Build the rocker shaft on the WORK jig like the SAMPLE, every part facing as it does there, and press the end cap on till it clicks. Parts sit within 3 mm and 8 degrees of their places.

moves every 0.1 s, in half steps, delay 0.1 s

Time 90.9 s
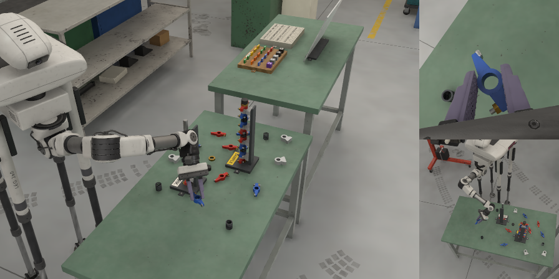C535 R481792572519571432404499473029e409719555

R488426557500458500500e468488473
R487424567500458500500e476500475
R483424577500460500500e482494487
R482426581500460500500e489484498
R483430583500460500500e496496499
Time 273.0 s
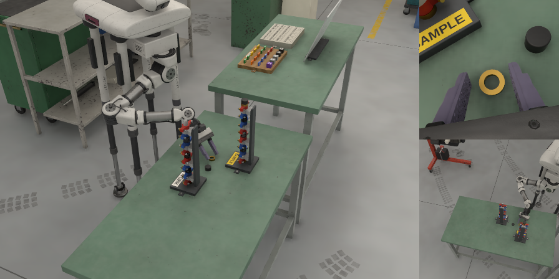C535 R497832687549571450428500430047e377787719

R499506499500500500460
R500502500500500500460
R499500501500500500469
hold
R500500500
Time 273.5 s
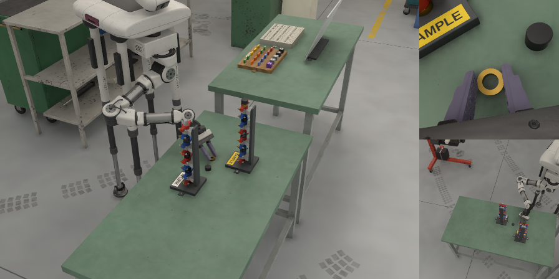C535 R497833687549571450428500430030e377788719

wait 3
R500486500
R500468500
R501442499
R503426494e499448483
R505412483
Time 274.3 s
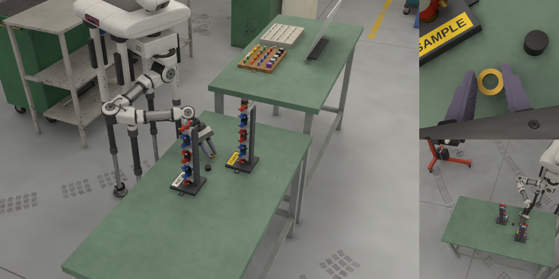C535 R497827687549571450428500430030e377785718

R507406471500502500500
R510400460500504500500
R508396456500506500500
R507392454500508500500e519430479
R503390459499512499500
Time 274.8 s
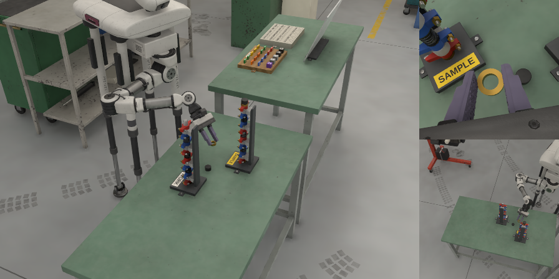C535 R498804679548571449427500432030e380769712

R499390463499516499500
R494390468500520500500
R488388475500524500500
R478388480500528500500
R465392482500534500500
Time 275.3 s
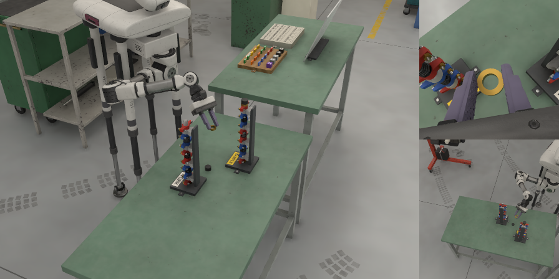C535 R497776670540571442417500444030e386752709

R454396476500538500500
R442404468499542501500
R433414457499540501500
R430428452500538500500
R431440447500534500500
